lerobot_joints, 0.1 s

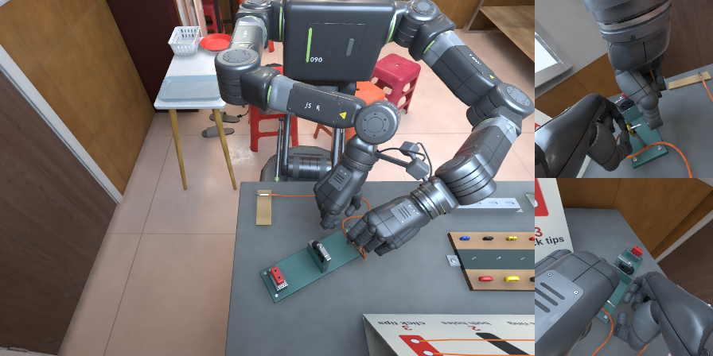R joints 103 3 -89 69 65 -98 118, 602 23 61, 2 22 -97, 63 -76 -16, 6, tips 17 31 106, 18 62 108, 6 44 74, -10 40 66, -22 39 60. L joints 84 32 -69 74 103 -45 -26, 645 48 59, 11 -38 -92, -53 76 -38, 0, tips 17 -37 107, 19 -52 109, 6 -44 66, -10 -41 59, -22 -40 53. Torso joints 201. Base. Camera 903 -95 593, -60 -8 -80, -10 99 -2
{"right_j1.pos": 102.6, "right_j2.pos": 2.8, "right_j3.pos": -89.1, "right_j4.pos": 68.7, "right_j5.pos": 65.2, "right_j6.pos": -97.7, "right_j7.pos": 117.7, "right_grip.pos": 7, "right_thumb_x.pos": 17.3, "right_thumb_y.pos": 31.4, "right_thumb_z.pos": 106.2, "right_index_x.pos": 18.2, "right_index_y.pos": 62.2, "right_index_z.pos": 107.7, "right_middle_x.pos": 6.0, "right_middle_y.pos": 43.6, "right_middle_z.pos": 74.4, "right_ring_x.pos": -9.6, "right_ring_y.pos": 40.0, "right_ring_z.pos": 66.3, "right_little_x.pos": -21.5, "right_little_y.pos": 39.0, "right_little_z.pos": 60.0, "left_j1.pos": 83.5, "left_j2.pos": 31.8, "left_j3.pos": -69.5, "left_j4.pos": 73.7, "left_j5.pos": 103.2, "left_j6.pos": -44.6, "left_j7.pos": -25.5, "left_grip.pos": 0, "left_thumb_x.pos": 17.4, "left_thumb_y.pos": -36.7, "left_thumb_z.pos": 106.9, "left_index_x.pos": 19.4, "left_index_y.pos": -51.8, "left_index_z.pos": 108.6, "left_middle_x.pos": 6.5, "left_middle_y.pos": -44.5, "left_middle_z.pos": 66.1, "left_ring_x.pos": -9.9, "left_ring_y.pos": -41.5, "left_ring_z.pos": 59.0, "left_little_x.pos": -21.5, "left_little_y.pos": -40.3, "left_little_z.pos": 53.2, "t1.pos": 200.7, "forward.pos": 0.0, "left.pos": 0.0, "turn_left.pos": 0.0}

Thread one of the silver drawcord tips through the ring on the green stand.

{"right_j1.pos": 102.5, "right_j2.pos": -0.5, "right_j3.pos": -89.5, "right_j4.pos": 62.5, "right_j5.pos": 65.2, "right_j6.pos": -97.5, "right_j7.pos": 114.9, "right_grip.pos": 7, "right_thumb_x.pos": 17.2, "right_thumb_y.pos": 31.4, "right_thumb_z.pos": 106.2, "right_index_x.pos": 18.0, "right_index_y.pos": 62.3, "right_index_z.pos": 107.7, "right_middle_x.pos": 6.0, "right_middle_y.pos": 43.6, "right_middle_z.pos": 74.5, "right_ring_x.pos": -9.6, "right_ring_y.pos": 40.1, "right_ring_z.pos": 66.3, "right_little_x.pos": -20.7, "right_little_y.pos": 39.3, "right_little_z.pos": 59.2, "left_j1.pos": 83.5, "left_j2.pos": 31.8, "left_j3.pos": -69.5, "left_j4.pos": 73.8, "left_j5.pos": 103.2, "left_j6.pos": -44.7, "left_j7.pos": -25.5, "left_grip.pos": 0, "left_thumb_x.pos": 17.6, "left_thumb_y.pos": -40.7, "left_thumb_z.pos": 104.8, "left_index_x.pos": 20.0, "left_index_y.pos": -47.6, "left_index_z.pos": 106.4, "left_middle_x.pos": 6.5, "left_middle_y.pos": -44.5, "left_middle_z.pos": 66.2, "left_ring_x.pos": -10.0, "left_ring_y.pos": -41.6, "left_ring_z.pos": 58.4, "left_little_x.pos": -21.2, "left_little_y.pos": -40.4, "left_little_z.pos": 53.2, "t1.pos": 200.7, "forward.pos": -0.1, "left.pos": 0.1, "turn_left.pos": 0.0}
